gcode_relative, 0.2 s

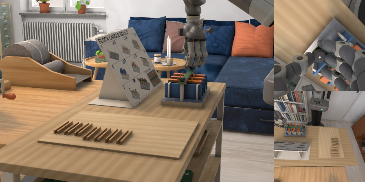R 541 -323 908, 1 0 -100, -71 70 0, 19, tips 0 -21 175, 30 14 177, 0 21 178, -30 14 176. Camera -26 1428 1264, 41 -87 -26, -90 -43 -1

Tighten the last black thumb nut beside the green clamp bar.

G91 G1 X0.2 Y0.0 Z0.2 A0.0 B0.0 C0.0 S17.3
M100 (thumb) 0.0 -7.3 2.0
M100 (index) 0.0 1.2 0.0
M100 (middle) 0.0 10.7 2.9
